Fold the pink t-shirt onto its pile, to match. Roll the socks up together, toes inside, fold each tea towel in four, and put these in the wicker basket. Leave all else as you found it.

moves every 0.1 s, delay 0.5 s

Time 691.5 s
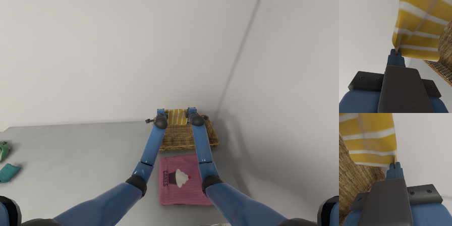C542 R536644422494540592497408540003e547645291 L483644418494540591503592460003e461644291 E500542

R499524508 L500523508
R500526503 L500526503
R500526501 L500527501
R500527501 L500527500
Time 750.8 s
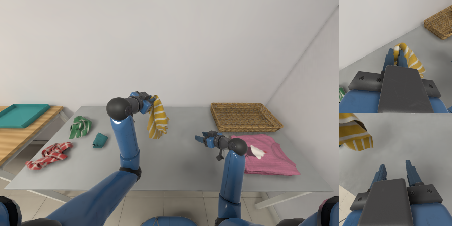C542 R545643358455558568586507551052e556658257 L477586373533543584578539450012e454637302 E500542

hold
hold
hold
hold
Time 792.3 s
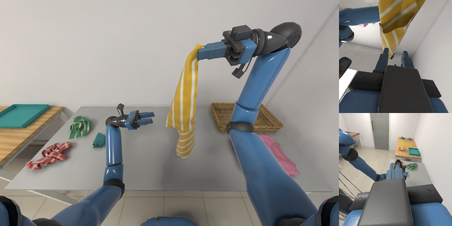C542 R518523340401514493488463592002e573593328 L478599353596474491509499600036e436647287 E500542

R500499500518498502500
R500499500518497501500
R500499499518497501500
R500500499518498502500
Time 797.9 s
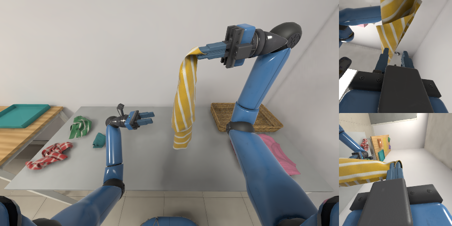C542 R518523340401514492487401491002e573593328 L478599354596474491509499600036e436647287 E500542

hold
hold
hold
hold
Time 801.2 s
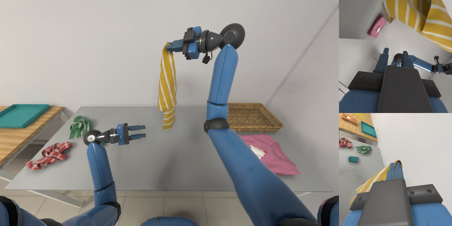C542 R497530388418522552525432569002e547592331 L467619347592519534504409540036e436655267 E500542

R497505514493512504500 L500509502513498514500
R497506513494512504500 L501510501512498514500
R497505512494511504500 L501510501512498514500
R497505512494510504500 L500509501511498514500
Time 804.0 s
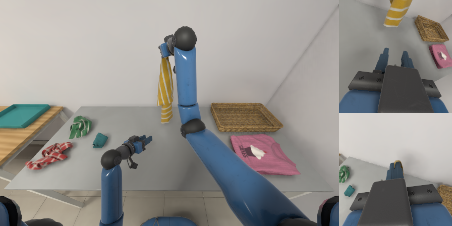C542 R493540411469537588590482539002e523590326 L468637350546545577589471464036e445659242 E500542

R501501501499508503500 L502502502508502516500
R501501501499509503500 L503501502508503517500
R501501501499509503500 L503501502509503517500
R500501501499508504500 L503501502509502517500
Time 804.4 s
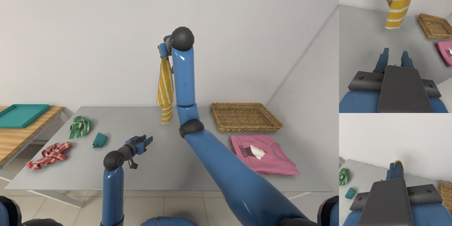C542 R493541412476538589594487531002e521590326 L469637350539545580591493459036e444659239 E500542

R500500500499508504500 L503500501509502517500
R501499500499509503500 L504500501509503517500
R501500500499508503500 L504500501508503516500
R500500500499508503500 L503499501508502516500
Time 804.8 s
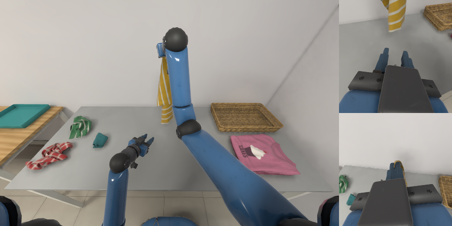C542 R493541412485538591598491520002e517590324 L470638351533543584588518457036e444659237 E500542

R501499500500507503500 L503499502506501517500
R500499499502506502500 L503499502505500518500
R500499499502505502500 L503499502504500518500
R501499499502506502500 L503499502504499519500
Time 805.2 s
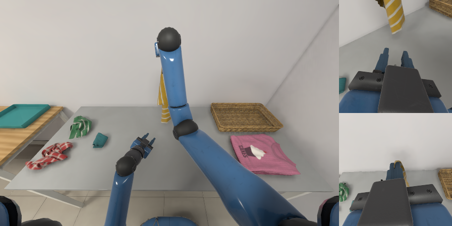C542 R493542412495539592600497507002e514588323 L472638352524539589577548458036e442658234 E500542

R501498498502506502500 L503498502504499519500
R500498498502505502500 L503498501504500519500
R500498498502505502500 L503498501504500518500
R500498497502506502500 L504498502503499517500
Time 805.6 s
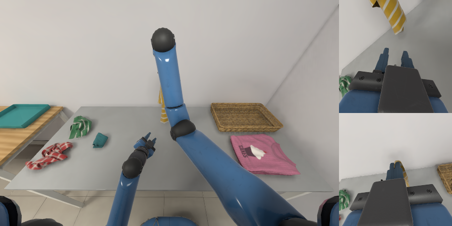C542 R494541412502538593600501498002e512588322 L473638353514537592560570462036e441658235 E500542

R500498497502506502500 L504498502503499518500
R501497497502505502500 L504497502504499519500
R501497496502505502500 L504496503504500519500
R500497496502506502500 L504496503504500518500
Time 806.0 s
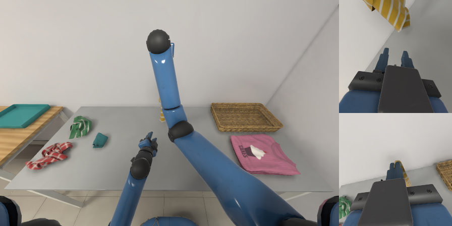C542 R494541412507535593599504491002e509589321 L474637354505534594540585467036e441659237 E500542

R500498496502506503500 L504496502504499518500
R500497496502506503500 L504497502504499519500
R500497495502505502500 L505496502504500518500
R500497495502505502500 L505496502504500518500
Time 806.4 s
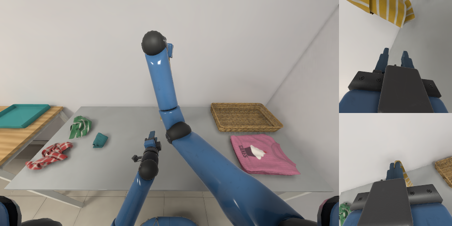C542 R494540410514533593598507483002e507589319 L476636355495529596515595472036e442659240 E500542

R501497495502506502500 L504496502504499518500
R501497495502506502500 L505495502504499518500
R500497495502505502500 L505495502504500519500
R499497495502505502500 L505495502504500519500
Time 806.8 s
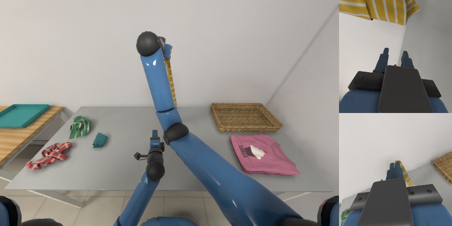C542 R494539409521531593596511475002e505588318 L478635356487520597488597478036e443659242 E500542

R500496495502506502500 L504495502504500519500
R500496495502506502500 L504495502504499518500
R500497494502505502500 L504495502503498517500
R500497494503505502500 L504495501503497517500
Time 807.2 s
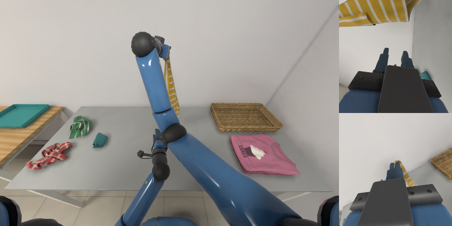C542 R494538407527529592593515467002e502588317 L480633357482510598461591484036e444659243 E500542

R500496495504505502500 L504495501503495517500
R499496495505505502500 L503495501503494516500
R499497496 L502497501502496510500
R499499498501501500500
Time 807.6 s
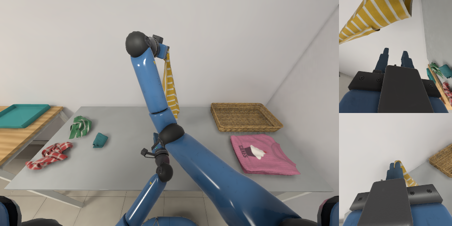C542 R494536404534527590590519460002e500587315 L482631358479499598438577487036e445659244 E500542

hold
hold
hold
hold
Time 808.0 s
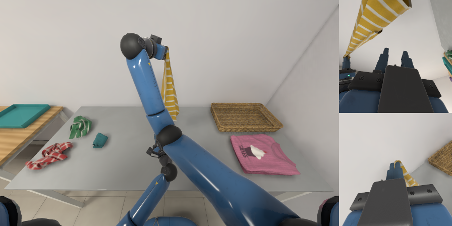C542 R494535402539523589586524456002e498587314 L483629358473490596423562485036e447659246 E500542

hold
hold
hold
hold
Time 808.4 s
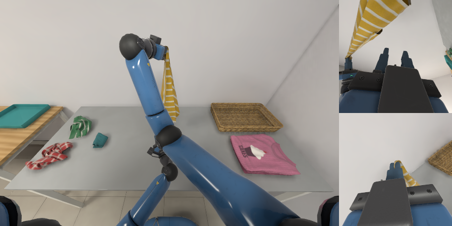C542 R493535402539523589586524456002e498587314 L483629358473490596423562485036e447659246 E500542

hold
hold
hold
hold
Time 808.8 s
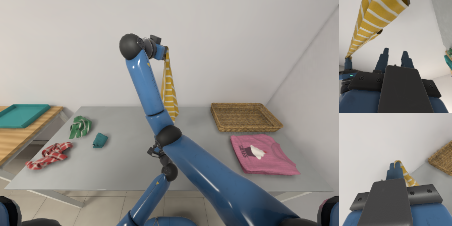C542 R493535402539523589586524456002e498587314 L483629358473490596423562485036e447659246 E500542

hold
hold
hold
hold
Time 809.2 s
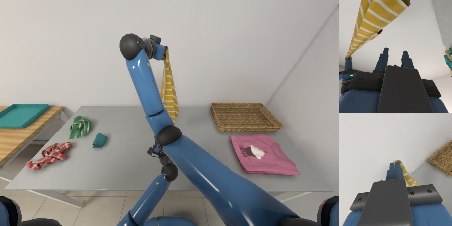C542 R493535402539523589586524456002e498587314 L483629358473490596423562485036e447659246 E500542

hold
hold
hold
hold
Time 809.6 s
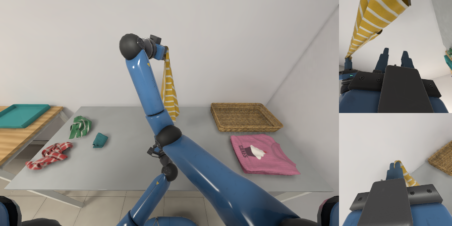C542 R493535402539523589586524456002e498587314 L483629358473490596423562485036e447659246 E500542

hold
hold
hold
L500499500500499502496
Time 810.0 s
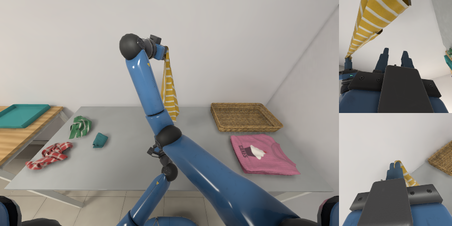C542 R493535402539523589586524456002e498587314 L483629358473490596423562485036e447659246 E500542

L501499501499497504500
L503500502499495506500
L504500503499494508500
L504499504499493511500
L504499505498492513500
